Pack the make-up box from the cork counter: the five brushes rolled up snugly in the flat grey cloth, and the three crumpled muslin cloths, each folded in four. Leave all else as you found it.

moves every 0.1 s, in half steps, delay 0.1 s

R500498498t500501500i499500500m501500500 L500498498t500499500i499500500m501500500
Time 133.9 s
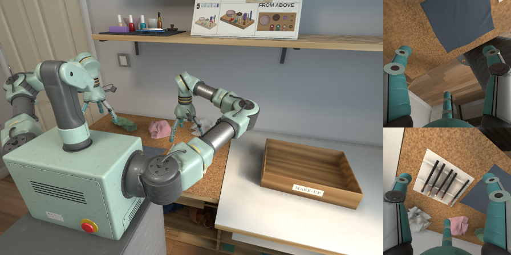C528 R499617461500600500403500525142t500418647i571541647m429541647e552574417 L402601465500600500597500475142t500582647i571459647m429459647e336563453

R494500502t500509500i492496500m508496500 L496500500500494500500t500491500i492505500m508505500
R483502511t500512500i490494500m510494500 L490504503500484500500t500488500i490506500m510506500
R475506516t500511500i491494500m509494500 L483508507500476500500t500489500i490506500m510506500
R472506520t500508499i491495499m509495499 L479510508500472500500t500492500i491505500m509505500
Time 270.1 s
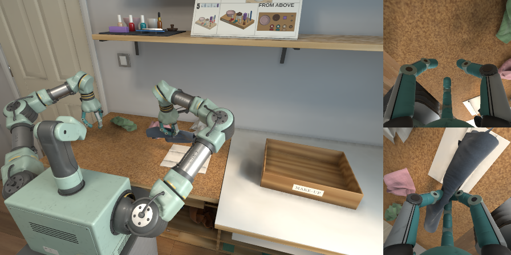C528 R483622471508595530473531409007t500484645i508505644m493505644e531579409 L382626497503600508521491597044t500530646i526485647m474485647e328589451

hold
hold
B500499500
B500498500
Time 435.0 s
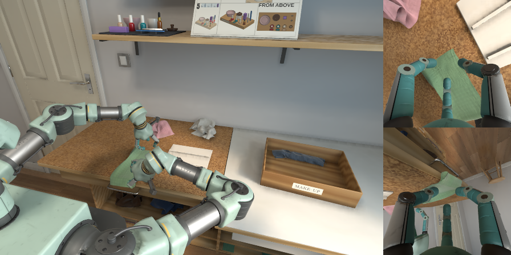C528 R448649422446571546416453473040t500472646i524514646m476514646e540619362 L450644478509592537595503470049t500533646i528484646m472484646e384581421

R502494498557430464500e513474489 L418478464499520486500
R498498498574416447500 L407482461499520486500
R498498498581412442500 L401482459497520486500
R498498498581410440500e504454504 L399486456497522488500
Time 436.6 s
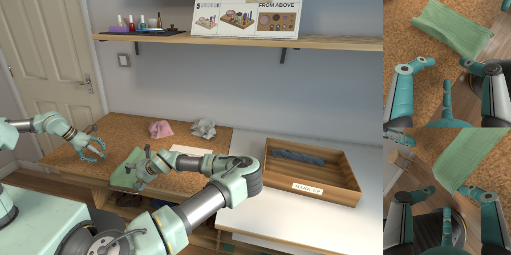C528 R448648422440567544577563508054t500465646i530517646m470517646e542593360 L400643449555581522567474430056t500536646i531482646m469482646e305591404

R520520496523474482500 L463542453501518482500
R524524496523476484500 L469540460501516484500
R524522496523476484500 L475536464501516484500
R522520496521476484500 L480528472501516482500
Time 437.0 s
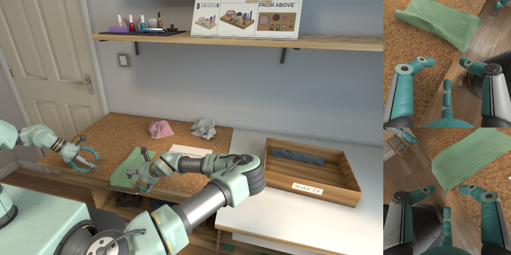C528 R451651421441567544580550532055t500464646i531518646m469518646e543591359 L394650441565574516556468424056t500536646i531482646m469482646e295599395

R516514495519476485500 L485518481501516482500
R510506497515484489500 L493508491
R504502496 L498502496500506494500
R502500496502498498500
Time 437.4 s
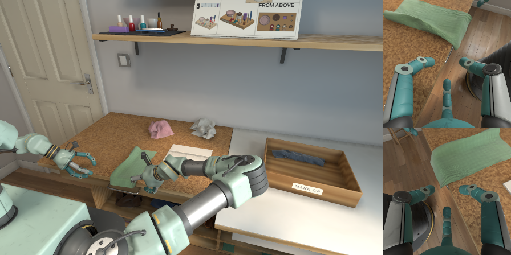C528 R454654421440567544579538549055t500464646i531518646m469518646e544590357 L391654437573567511545463419056t500536646i531482646m469482646e291604390

hold
hold
R498498498
hold
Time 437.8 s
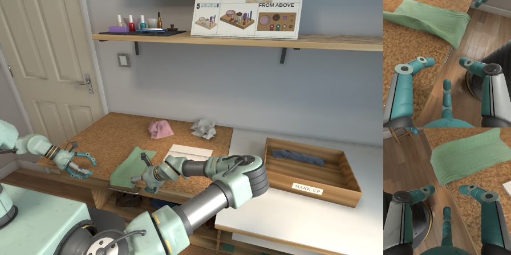C528 R455654421440567544579537550055t500464646i531518646m469518646e544590357 L391654437574567510544463418056t500536646i531482646m469482646e291604390

hold
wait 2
R502498496 L504498496
hold
hold
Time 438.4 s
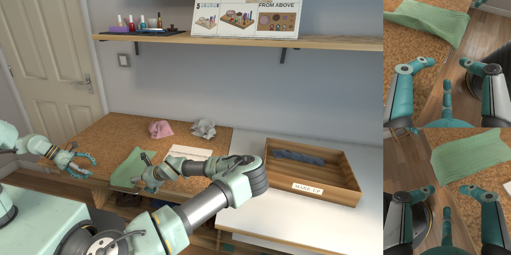C528 R455654421440567544579537550055t500464646i531518646m469518646e544590357 L391655437574567510544463418056t500536646i531482646m469482646e291604390

hold
hold
L518502499500500498500t500509500i508496500m492496500
L536508499500500496500t500510500m492495500
L550512500501500492500i507496500m493496500
